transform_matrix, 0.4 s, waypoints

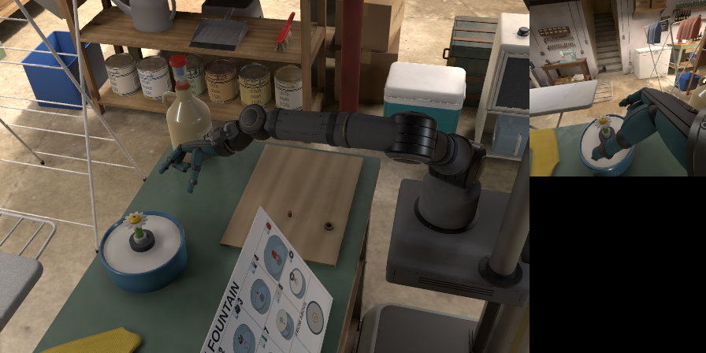R 635 222 254, 35 70 -63, 90 -45 0, 56, tips 13 -7 104, 13 88 104, 5 37 62. Base. Camera 151 1020 1063, 25 -70 -67, -96 -28 -6
matrix: 0.280 0.896 0.346 0.635 0.560 -0.445 0.699 0.222 0.780 -0.002 -0.626 0.254; gripper: 0.056; thumb: 0.013 -0.007 0.104; index: 0.013 0.088 0.104; middle: 0.005 0.037 0.062
base: 0.000 0.000 0.000

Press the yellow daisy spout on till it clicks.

matrix: 0.279 0.896 0.346 0.635 0.560 -0.445 0.699 0.222 0.780 -0.001 -0.626 0.254; gripper: 0.061; thumb: 0.013 -0.010 0.103; index: 0.013 0.089 0.104
